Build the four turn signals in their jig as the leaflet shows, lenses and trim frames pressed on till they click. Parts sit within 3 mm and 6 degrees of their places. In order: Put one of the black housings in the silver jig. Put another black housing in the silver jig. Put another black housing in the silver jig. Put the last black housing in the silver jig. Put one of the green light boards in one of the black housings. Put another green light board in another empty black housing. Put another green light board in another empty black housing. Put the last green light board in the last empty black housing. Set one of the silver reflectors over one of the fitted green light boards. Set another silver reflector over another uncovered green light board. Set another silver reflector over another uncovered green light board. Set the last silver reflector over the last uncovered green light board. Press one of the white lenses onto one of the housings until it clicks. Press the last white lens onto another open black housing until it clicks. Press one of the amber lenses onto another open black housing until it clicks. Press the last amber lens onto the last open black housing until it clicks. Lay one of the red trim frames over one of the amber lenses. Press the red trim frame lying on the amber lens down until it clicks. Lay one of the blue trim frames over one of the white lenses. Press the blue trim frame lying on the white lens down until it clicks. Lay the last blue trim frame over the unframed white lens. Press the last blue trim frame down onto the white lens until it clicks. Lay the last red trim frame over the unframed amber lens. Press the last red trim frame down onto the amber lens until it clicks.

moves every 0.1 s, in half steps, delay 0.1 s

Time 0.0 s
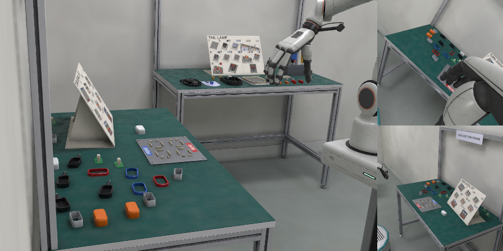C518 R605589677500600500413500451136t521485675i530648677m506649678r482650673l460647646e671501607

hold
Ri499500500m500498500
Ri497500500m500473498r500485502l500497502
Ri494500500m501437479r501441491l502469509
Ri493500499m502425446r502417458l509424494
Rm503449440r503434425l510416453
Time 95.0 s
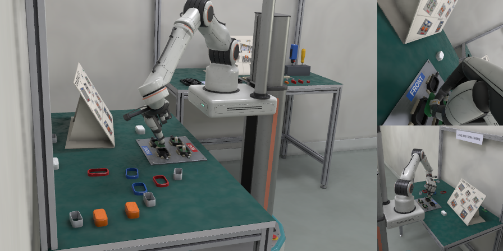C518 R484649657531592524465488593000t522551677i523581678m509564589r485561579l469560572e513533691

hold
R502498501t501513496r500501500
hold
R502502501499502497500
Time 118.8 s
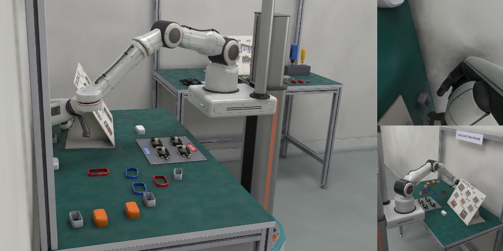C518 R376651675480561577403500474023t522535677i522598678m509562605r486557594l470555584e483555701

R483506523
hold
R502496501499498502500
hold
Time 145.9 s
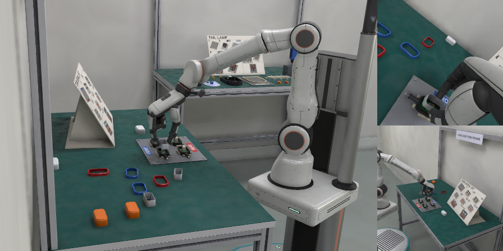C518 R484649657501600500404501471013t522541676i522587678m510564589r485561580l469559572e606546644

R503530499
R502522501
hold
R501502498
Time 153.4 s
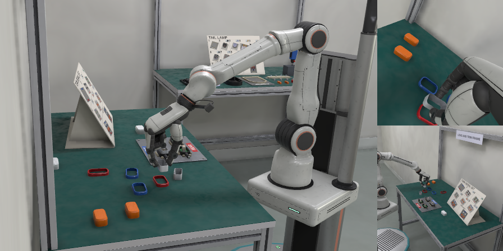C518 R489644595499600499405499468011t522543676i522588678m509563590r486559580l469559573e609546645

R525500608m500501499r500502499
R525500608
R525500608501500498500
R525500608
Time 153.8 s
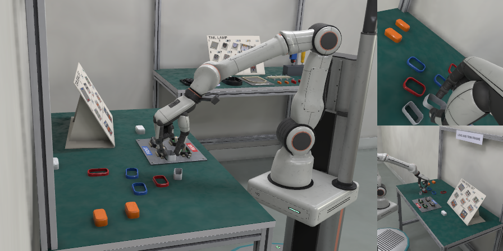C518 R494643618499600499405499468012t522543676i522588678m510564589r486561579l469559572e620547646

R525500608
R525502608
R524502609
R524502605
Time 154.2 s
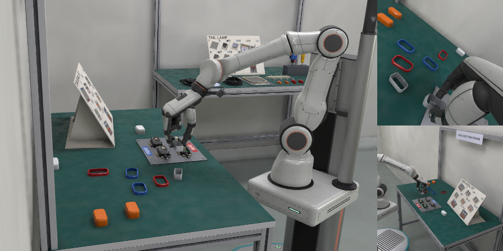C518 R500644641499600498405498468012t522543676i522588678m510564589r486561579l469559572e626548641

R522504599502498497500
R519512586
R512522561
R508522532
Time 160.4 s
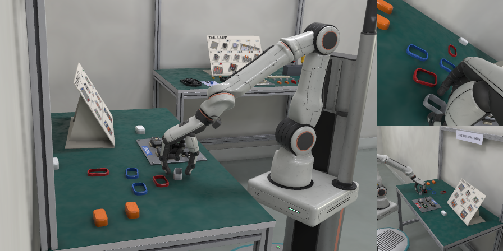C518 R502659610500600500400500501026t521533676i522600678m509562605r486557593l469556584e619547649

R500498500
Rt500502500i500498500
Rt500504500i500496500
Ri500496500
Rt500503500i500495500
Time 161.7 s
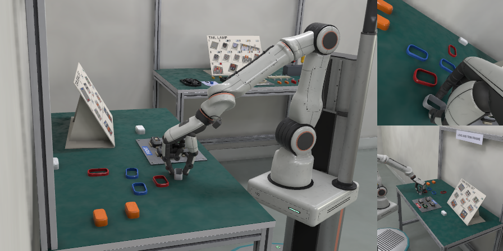C518 R502658610500600500400500501012t522541677i522588679m509562606r486557593l469556584e620547649

R500496500t501507498i501494498m500499495r500500496l501501496
R499480502t500509498i501492498m500500495r500500496
R499462506500498500500m500500495r500500496l501501496
R498446529500494500500m500500495r500500496l501501497
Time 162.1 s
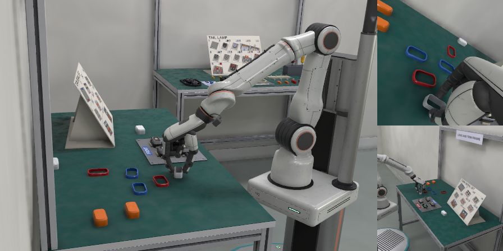C518 R501656610500600500400500501011t521542677i522587678m509562601r486557589l470557580e621547649

R498440554498492499500t501508498m500500496r500501496l500501497
R496454573498490499500m500500496r500501496l500501497
R493472586500488500500m500500496r500501496l500501497
R493486595501488498500m500500496r499501496l500501497
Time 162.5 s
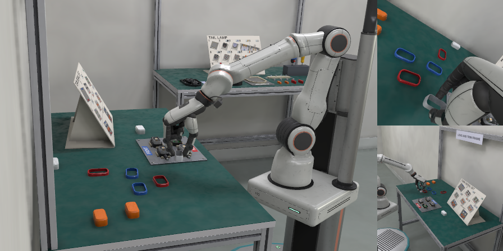C518 R501645623500600499400500494011t521542677i522587678m509562595r486558584l470558576e629549649

R495494596501488498500m500500496l500501497
R496498598502488501500m500501497r499502498
R494500602502488501500
R494500605503488499500
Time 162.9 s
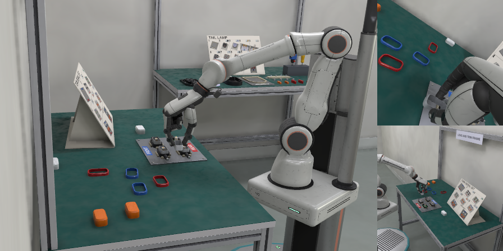C518 R499643644499600499401499485012t521542677i522587678m510563590r486559580l469560573e629549642

R494502605501488498500m500501499r500502499
R493500606501488498500
R493502606503488499500
R494502602503488499500
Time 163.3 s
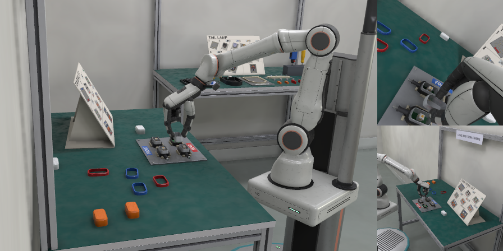C518 R498643667500600498403500476012t521542677i522587678m510564589r486561580l469560572e618547639

R495504596503488499500
R496512580503490499500
R499522552
R499520527503498499500
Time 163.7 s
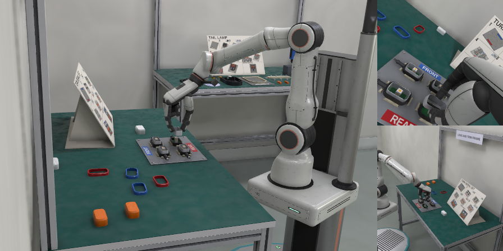C518 R496645686500600499405500469012t521542677i522587678m510564589r486561579l469560572e606546645

R500510509
hold
R502500497500500500500
hold
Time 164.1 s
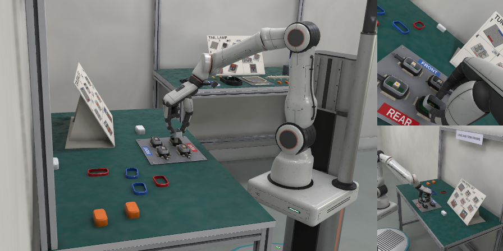C518 R496648689500600500405500468012t521542677i522587678m510564589r486561579l469560572e603546647

hold
R498502499
R494508499503500499500
R494518499
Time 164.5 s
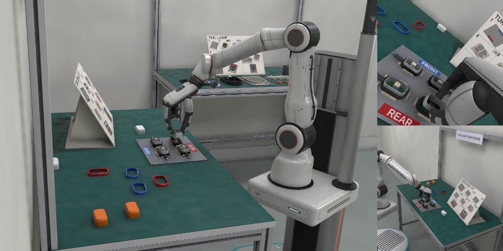C518 R496648688500600499405500468012t521542677i522587678m510564589r486561579l469560572e603546647

R499530497
R501530498
R501524498500502500500
R501514498
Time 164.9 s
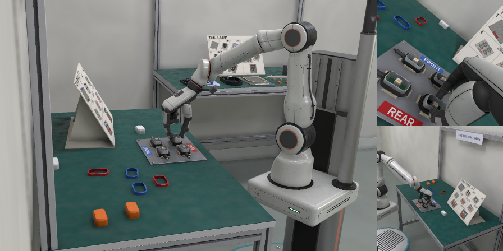C518 R495654688501600500405501468012t521542677i522587678m510564589r486561579l469560572e600546649

R501504498500500500500
hold
hold
R501502498t501506499i501495499
Rt500502500i500499500
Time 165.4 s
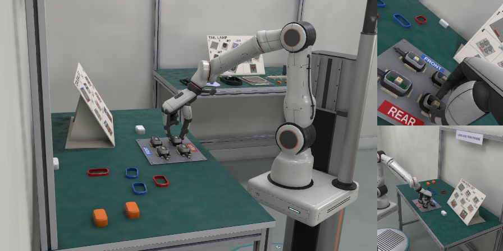C518 R495655688501600500405501469012t521542677i522587678m510564589r486561579l469560572e600546649

Rt500499500i500501500
Rt500499500i500501500
Rt500498500i500502500
Rt500498500i499503500
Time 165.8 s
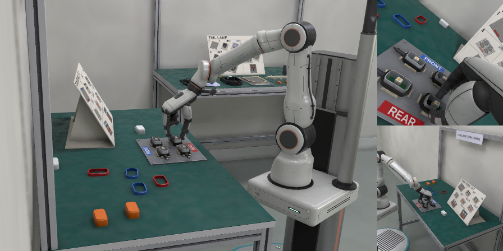C518 R496655688501600500405501469015t521540677i522588678m510564589r486561579l469560572e600546649

R501498498t500494500i499509500m500500503r500499502l500499502
R498492499t500490500i499516500m500497506r500496505l500498505
R492478507t500494500m499498511r500497509l501496506
R481466517i500505500m499500507r500500506l501498507
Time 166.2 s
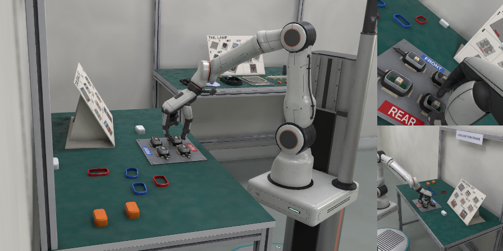C518 R495655688501600500405501469026t521534677i521598678m510563592r486559582l469558575e600546649

R457474540500498500500i500499500m500500508r500500504l500500504
R433490559m500500503r500500503l500501504
R419500572500498500500m500500503r500500503l501499503
R418500573i500499500m500500503r500500503l501499503
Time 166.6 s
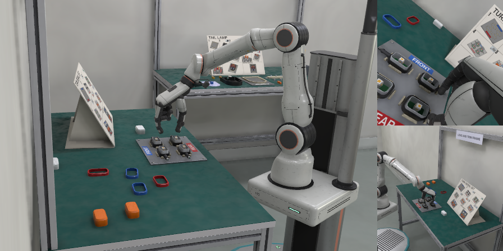C518 R486650696501600500405501468030t521531677i521603678m509562603r486558590l469557582e592548655

R418500573501498503500r500500503
R419500572r500499502
R422500571
R427500565502500505500
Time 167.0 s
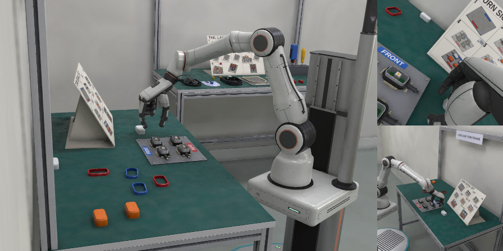C518 R468650712502600500406502466030t521531677i521602678m509561605r486558593l469556584e575556669

R442504550502498505500
R460508535
R482506515
R495500504
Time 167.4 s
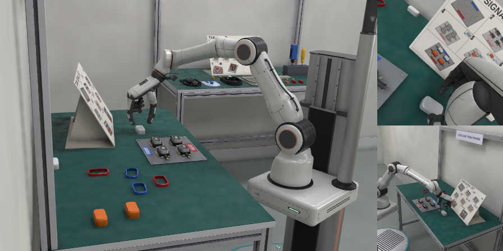C518 R455651723501600499406501465030t521531677i521602678m509561605r486557594l469556584e564565679

hold
hold
hold
hold
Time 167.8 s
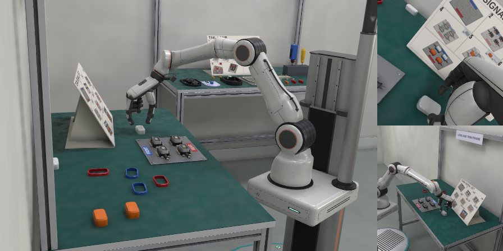C518 R454652724500600500406500465030t521531677i521602678m509561605r486557594l469556584e563565679

hold
R502498497
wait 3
R501508498500504500500
R502520497500506500500
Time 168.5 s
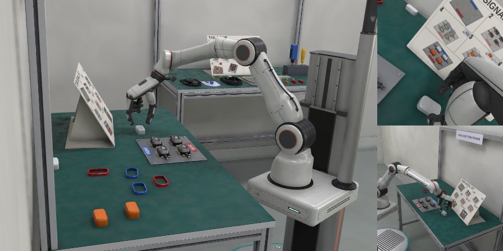C518 R454652724500600500406500465030t521531677i521602678m509561605r486557594l469556584e564565679

R502532497500504500500
R503536499500502500500
R503526499
R501506498
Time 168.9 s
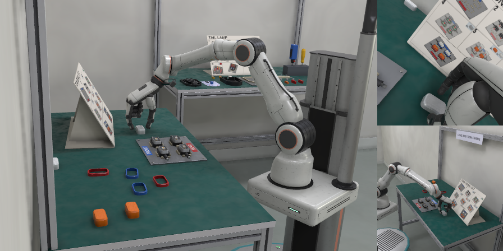C518 R455658724500600500405500468030t521531677i521602678m509561605r486557594l469556584e563566679

hold
hold
Rt500504500i500497500
Rt500506500i500494500
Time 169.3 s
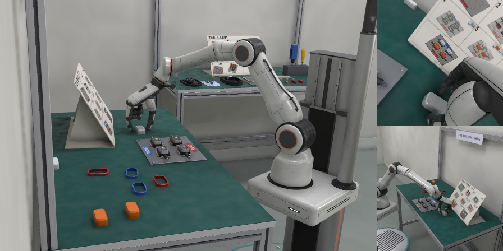C518 R455659724500600500405500468029t521531677i521602678m509561605r486557594l469556584e563566679

Rt500506500
Rt500505500i500494500
Rt500505500i500494500
Rt500505500i500494500
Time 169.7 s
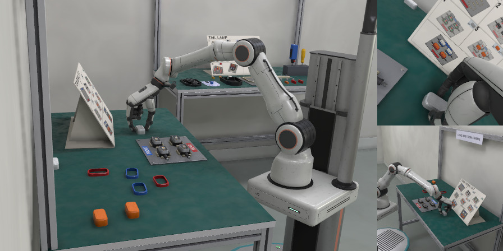C518 R455659724500600500405500468018t521539677i521595678m509561605r486557594l469556584e563566679

Rt500505500i500494500
Rt500508498i501491498m500500499
Rt502524492i504476492m500500496r500501496l501501497
Rt504539485i507462484m500499495r500500496l501501496
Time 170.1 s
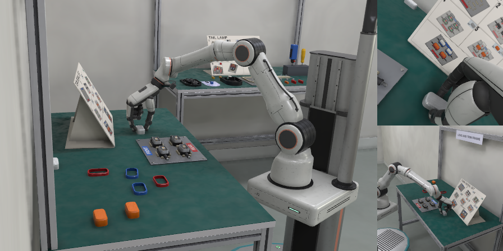C518 R455659724500600500405500468014t521541677i522592679m509562605r486557593l470556584e563566679

R501496498t505543482i507459482m500500495r500500496
R502480497t505544482i503457480m500500495r500500496l501501497
R505460491t509542483m500500496r500500496l501501497
R516446468t511543483i504457481m500500496r500501496l500501497
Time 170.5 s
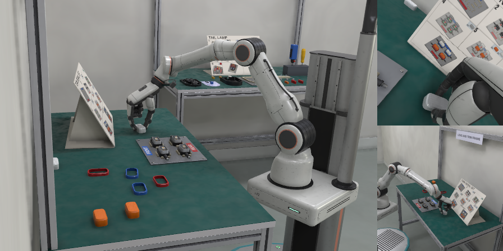C518 R455657724500600500405500469012t517543676i524591678m509561598r486558588l470557579e563565679

R528446442t511544482i506458481m500500496r500501496l500501497
R540462419m500500496r500501496l500501497
R545482411m500501496r499501496l500501497
R548494405
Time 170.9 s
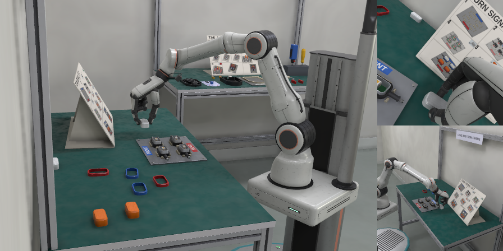C518 R462647710499600500405499469012t523542677i521590678m509561592r486558583l470559575e572557670

R549496404i508459482m500502498r499502498l500501498
R546498404498500499500
R543498414
R535502433
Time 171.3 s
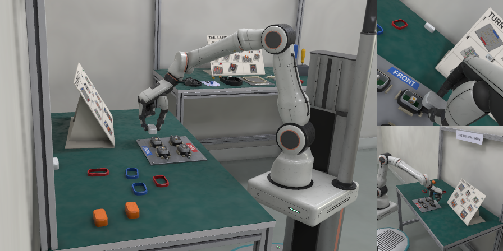C518 R472647690499600500405499469013t523542677i521590678m510564590r485560580l469560573e585550658

R524504454
R511502476
hold
hold
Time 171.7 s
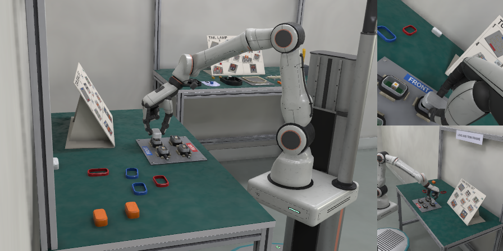C518 R476648681499600500405499469013t523542677i521590678m510564590r485560580l469560573e592547652

R502500501t504544482m500500499r500501499
hold
hold
R501506498500496500500
R502512497502492501500
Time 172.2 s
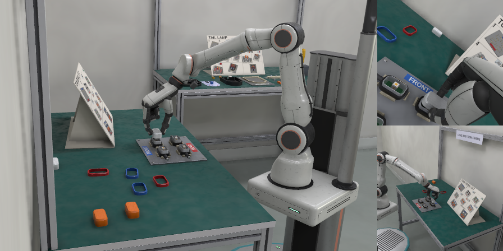C518 R476648681500600499405500469013t523542677i521590678m510564589r486561580l469560573e592547652

R503516499
R503514499500498500500
R501514498
R501514498t503544482i508458482
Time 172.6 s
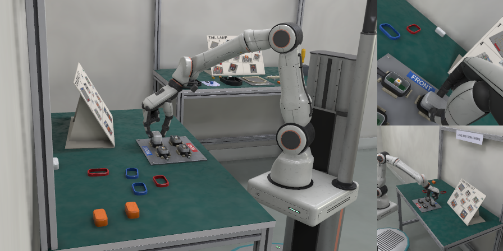C518 R476651681500600500406500465013t523542677i521590678m510564589r486561580l469560573e590548653

R501518498
R501522498
R501526498
R503534499
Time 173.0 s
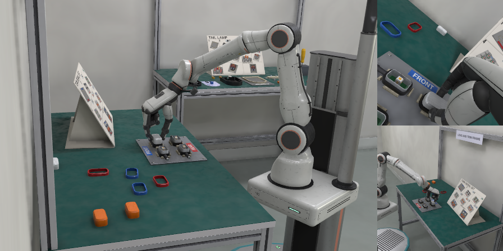C518 R476654681499600500406499465013t522542677i521590678m510564589r486561580l469560573e589548654

R503534499
hold
R501518498
R501504498
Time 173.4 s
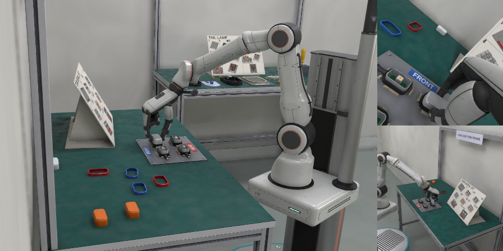C518 R476654681499600500406499465013t522543677i521590678m510564589r486561580l469560573e589548654

R501494498
R501486498
R501486498
hold
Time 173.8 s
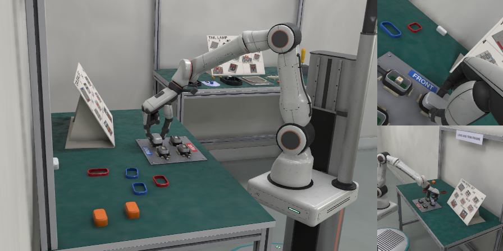C518 R476653681500600500406500465013t522543677i521590678m510564589r486561580l469560573e589548654

hold
hold
R502504501t502523493i504477493
R502510501t501500500i500499500
Rt500499500i500501500
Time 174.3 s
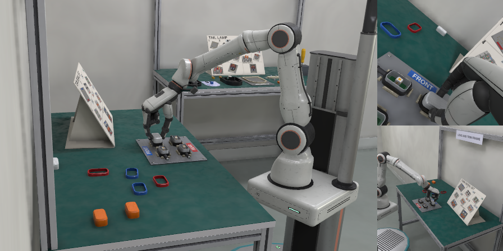C518 R476653681500600500406500465014t522542677i522591678m510564589r486561580l469560573e589548654

Rt500499500i500501500
Rt500499500i500501500
Rt500498500i500502500
Rt500492499i500508499m500499506r500499502l501497503
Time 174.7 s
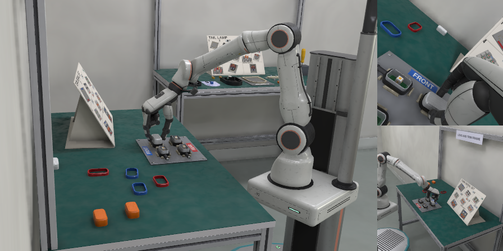C518 R476654681500600500406500465018t522539677i521594679m510564589r486561580l469560573e589548654

Rt499493499r500497509l500498504
R501496498t499496500i500503500m499499508r500499507l501497508
R501490498m499500509r500499504l501499505
R497472496t500501500m500500508r500500503
